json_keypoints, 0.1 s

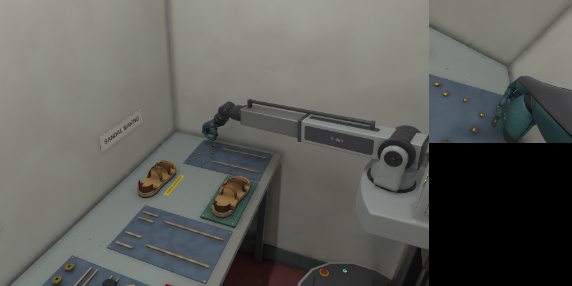R 869 -237 863, 0 0 -100, 91 -42 0, 0, tips 18 38 104, 20 56 103, 7 32 74, -8 29 67, -17 31 59. Base. Camera 229 1167 1758, 34 -79 -51, -92 -40 0
{"arm": {"points": [869.1, -237.5, 982.6, 860.3, -232.8, 862.6, 878.4, -241.2, 862.6], "thumb": [18.1, 37.9, 103.7], "index": [19.6, 56.1, 103.1], "middle": [6.6, 32.3, 74.3], "ring": [-8.2, 28.9, 67.4], "little": [-17.0, 31.1, 58.8]}, "base": [0.0, 0.0, 0.000]}

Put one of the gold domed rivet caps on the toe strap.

{"arm": {"points": [828.6, -205.9, 999.1, 820.6, -199.9, 879.1, 837.4, -211.1, 879.1], "thumb": [18.2, 42.0, 101.4], "index": [20.0, 52.9, 101.4], "middle": [6.6, 32.3, 73.2], "ring": [-8.2, 28.8, 64.7], "little": [-16.6, 31.4, 59.1]}, "base": [-0.1, -0.3, 0.000]}
